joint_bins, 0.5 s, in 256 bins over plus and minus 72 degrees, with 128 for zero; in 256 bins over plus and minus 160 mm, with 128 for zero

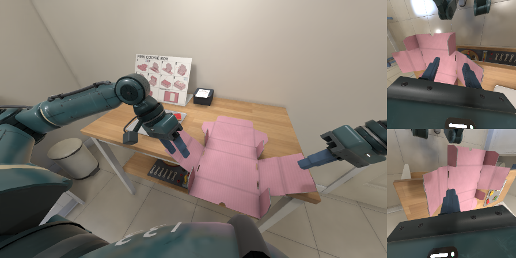R joints 72 64 -60 115 110 -83 35, 398 -191 153, -1 51 -86, -27 83 50, 0. L joints 73 64 -61 131 103 -80 48, 340 153 140, 1 -45 -89, 30 85 -42, 55. Torso joints 309. Base. Head 19 40. Camera 110 27 447, 73 24 -64, 32 -95 0

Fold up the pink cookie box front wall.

135 109 124 117 121 122 105 2 137 98 119 142 108 117 138 128 128 128 128 128 128 128
